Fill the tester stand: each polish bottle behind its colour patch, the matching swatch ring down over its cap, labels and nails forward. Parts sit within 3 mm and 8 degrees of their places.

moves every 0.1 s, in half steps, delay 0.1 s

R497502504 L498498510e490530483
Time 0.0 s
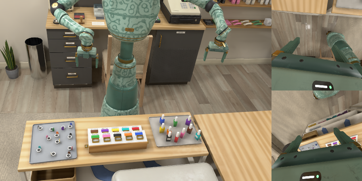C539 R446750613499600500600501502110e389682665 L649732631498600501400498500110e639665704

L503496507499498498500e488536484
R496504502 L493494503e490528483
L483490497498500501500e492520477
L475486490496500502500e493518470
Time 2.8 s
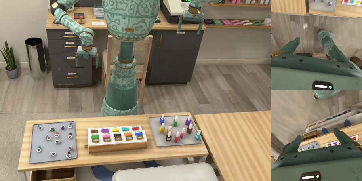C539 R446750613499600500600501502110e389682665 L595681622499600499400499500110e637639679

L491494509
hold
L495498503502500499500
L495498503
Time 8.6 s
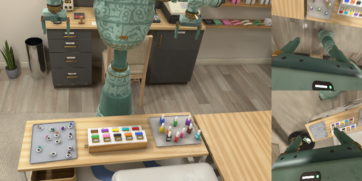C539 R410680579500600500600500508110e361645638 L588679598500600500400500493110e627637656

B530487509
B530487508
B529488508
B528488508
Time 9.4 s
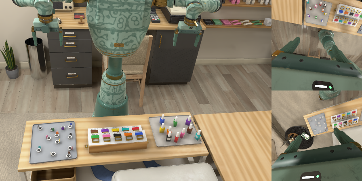C539 R407680550499600500599500513110e355645606 L583679577500600500401500488110e620637637

B520491505
B518492505
B516493505
B513495504
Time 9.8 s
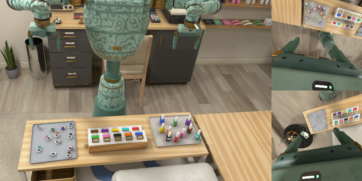C539 R406680539500600500599500514110e353645594 L582679570500600500401500486110e618637630

B510496503
B507497502
B505498501
hold
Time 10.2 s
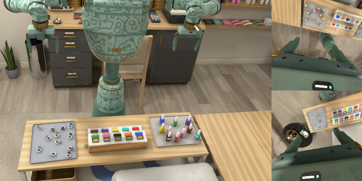C539 R406680533500600500599500515110e352645588 L582680566500600500401500485110e616637627

hold
hold
R495504504500500500500 L496500506
R495508503 L495502504
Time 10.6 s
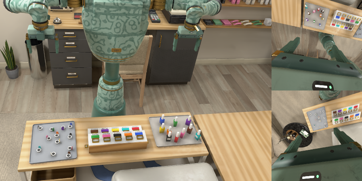C539 R406680533500600500599500515110e353645587 L582679566500600500401500485110e616637626

R495514503e525506460 L495508503e502518510
R495522503e523512460 L494516501e502526508
R495530503e523518460 L494524501e503536505
R496536500e523524460 L494528501e501540506
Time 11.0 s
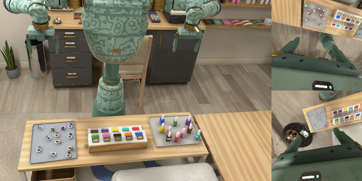C539 R406681533499600500599501515110e352646588 L582682566500600500401500485110e617639627

R496542502e523530460 L493536503e502544508
R495550503e523540460 L493542503e502554510
R495554503e523542460 L495548503e503558507
R496560502e522542463 L494554501e502554510
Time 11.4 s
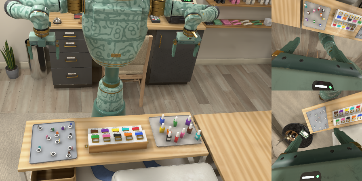C539 R406689533499600500599501515110e352653588 L582690566500600500401500485110e617648627

R496558502e522540463 L494550501e502550510
R495550503e522538461 L494542501e503550507
R495544503e522536461 L495540503e503550507
R496542502e523534460 L495536503e501546506
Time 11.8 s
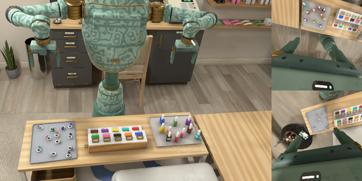C539 R406700533499600500599501515110e352662588 L582700566500600500401500485110e617658627

R496542502e523534460 L495534503e501544506
R496538502e523530459 L492532502e501540506
R494542501e522536461 L492536502e503544507
R494548501e522540461 L494542501e503548507
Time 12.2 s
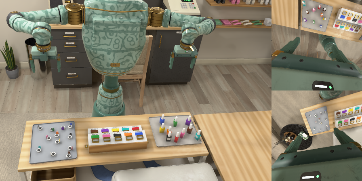C539 R406708533499600500599501515110e352670588 L582708566500600500401500485110e617666627

R496548502e522538461 L495542503e503548507
R496542502e522532461 L495534503e503542507
R496538502e522530461 L495530503e503540507
R496536502e522530461 L494530501e503540505
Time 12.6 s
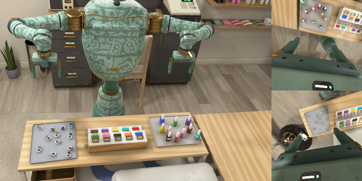C539 R406717533499600500599501515110e352678587 L582717566500600500401500485110e617675626

R496536502e521528459 L494530501e503538505
R495540503e520534462 L494534501e503542507
R495546503e520540462 L495540503e503548507
R496548502e521540459 L495542503e503550507
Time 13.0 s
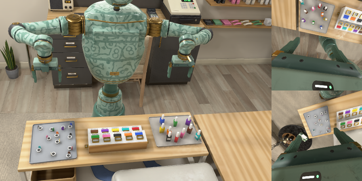C539 R406724533499600500599501515110e352686587 L582724566500600500401500485110e617682626

R496550502e521542459 L495544503e503552505
R496550500e519542460 L494544501e503552505
R496550500e519542460 L494546501e504552505
R496554502e519544460 L494548501e504554505
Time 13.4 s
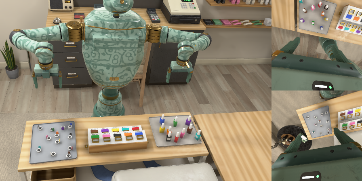C539 R406734533499600500599501515110e352695587 L582734566500600500401500485110e618692626

R496554502e519544460 L495546503e504554505
R496550502e519544460 L495544503e504554505
R495550503e517544461 L494544501e504552505
R495552503e517544461 L495546503e504552505
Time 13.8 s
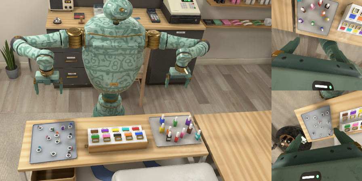C539 R406744533499600500599501515110e351705586 L582744566500600500401500485110e618703625

R496550502e516544459 L495544503e504554505
R496550502e516544459 L496544502e504554505
R496550502e516544459 L496544500e504552505
R496550502e516544459 L494544501e504552505
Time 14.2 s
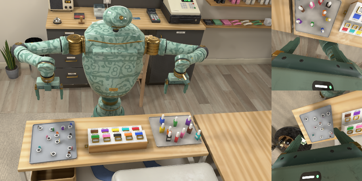C539 R406754533499600500599501515110e351715586 L582754566500600500401500485110e619713625

R496550502e516544459 L495544503e504552505
R495548503e516544459 L495542503e504552505
R495542503e516542459 L495534503e504550505
R496534502e516536459 L495526503e504544505
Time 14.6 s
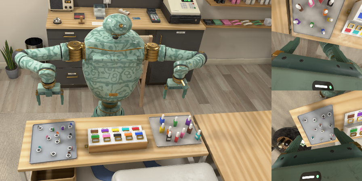C539 R406764533499600500599501515110e350725585 L582764566500600500401500485110e619724624

R496528502e516526459 L495520503e503532505
R495520503e517516461 L495514503e502522508
hold
hold
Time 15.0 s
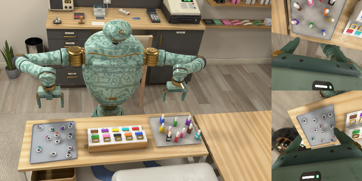C539 R406768533499600500599501515110e350731584 L582768566500600500401500485110e620730624

L494500501
hold
hold
L497500499500500500460
L512508492500506500460
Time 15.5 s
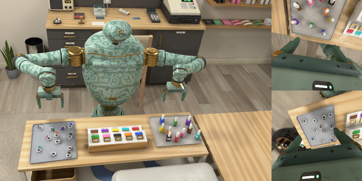C539 R406769533499600500599501515110e350731584 L582769566500600500401500485110e620730624

L528516485500512500460
L539522480500518500460
L544524477499522498462
L548526475499526498500
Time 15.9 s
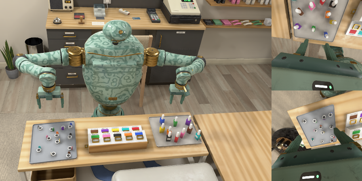C539 R406769533499600500599501515110e350731584 L588772563500600500400500493041e620732625

L547526474499530498500
L549526473499532498500
L550526474499534498500
L548526475500534500500
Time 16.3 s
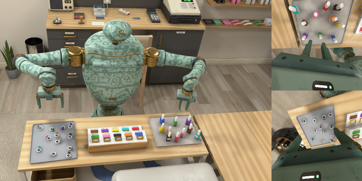C539 R406769533499600500599501515110e350731584 L599778557500600501401500515032e620733625

L545528474498534501500
L544534475497532499500
L541538479499530498500
L532544483499526498500
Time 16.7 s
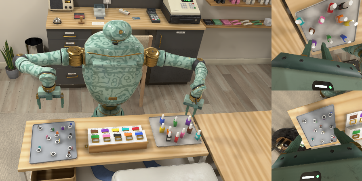C539 R406769533499600500599501515110e350731584 L610785551500600500408499539032e620735624

L521546488497522499500
L508534494497516499500
L499520498499512498500
L496508500
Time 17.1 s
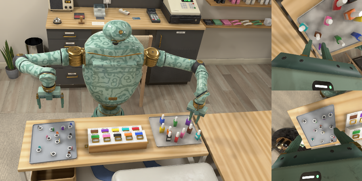C539 R406769533499600500599501515110e350731584 L616793548500600500415500553032e620738622

hold
hold
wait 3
L498498501
hold
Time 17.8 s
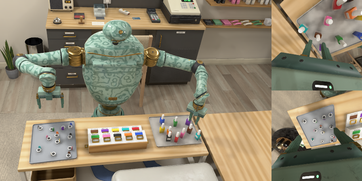C539 R406769533499600500599501515110e350731584 L616795548501600500417500556032e620738622

hold
L496500502
hold
L494502501
R496506502499500498500 L488510497
L481522493
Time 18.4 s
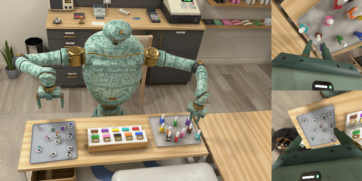C539 R406769533499600500599501515110e350731584 L616795548500600500417500555032e620738622

L484532494
L490536498
L496530502
L497518504
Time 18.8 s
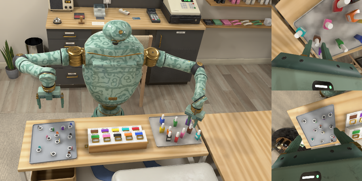C539 R406769533500600500599500515110e350731585 L614801546500600500417500556032e619740620

hold
hold
L495500503
L495500503500500500468
hold
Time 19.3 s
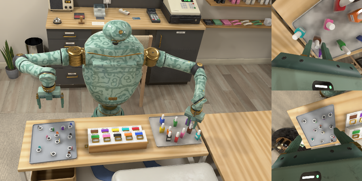C539 R406769533500600500599500515110e350731585 L614804546500600500417500556032e619741620

hold
hold
R503510492501500497460 L496486502
R513520476501502497460 L496462502
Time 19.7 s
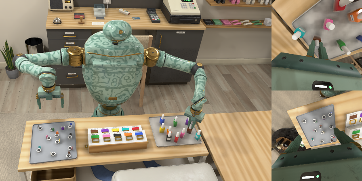C539 R406769533500600500599500515110e350731585 L614804547500600500417500556014e619741620

R525530455500504500460 L494434501498498501500
R535540437500504500464 L488412499500496500500
R543546427499506498500 L470406497500494500500
R546548423499508498500 L442416494501492502500
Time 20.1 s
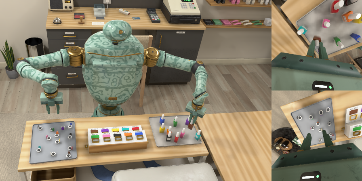C539 R411774524500600500599500513034e355734575 L614791547500600499416501554014e619738621

R546548423497508499500 L419434492503490501500
R546548423497508499500 L402454488502490499500
R546550423497508499500 L392472486500488500500
R547552425497510499500 L388484486501486502500
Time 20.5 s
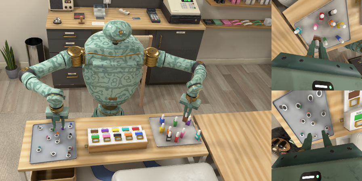C539 R422784507500600501600500507034e366739560 L599777545501600500413501548014e618735614

R542556430497510499500 L388494486501486502500
R538564436497508499500 L388500488501486502500
R531568448497506499500 L388502488501484502500
R520566467497506499500 L388504486500482500500
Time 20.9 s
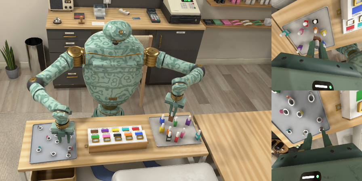C539 R431796492500600501600500500034e380746549 L576775542501600500408501539014e614733601

R508554483 L388506486498482501500
R500536496497504499500 L388506488499482503500
R498518501 L388506488501482502500
L388506488500482500500
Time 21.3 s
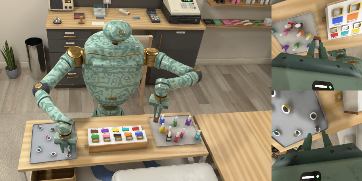C539 R434807487500600500600500497034e386751547 L553776539501600500403501526014e605731585

L388506486498482501500
L388506486499482503500
L388506488499482503500
L390506487499482503500e441510459
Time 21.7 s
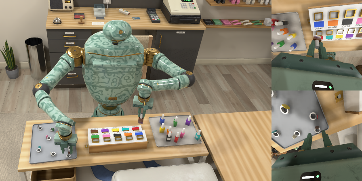C539 R434807487500600500600500497034e386751547 L530777536501600500401501513014e590727570

L389506485498484501500e436512462
L388508486498484501500e433512465
R496502502500500500500 L389508485499484503500
L390508487499484503500
